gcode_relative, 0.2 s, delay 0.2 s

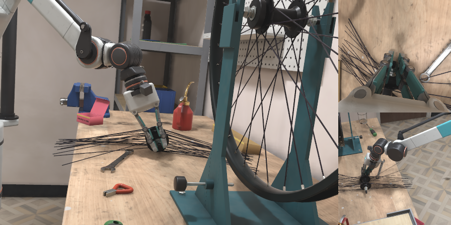R 780 127 43, 45 11 -89, -70 -58 -42, 14. Camera 1302 -673 275, -52 84 -15, 84 54 10

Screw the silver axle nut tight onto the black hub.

G91 G1 X1.4 Y1.4 Z0.0 A-6.4 B7.8 C-0.4 S0.2
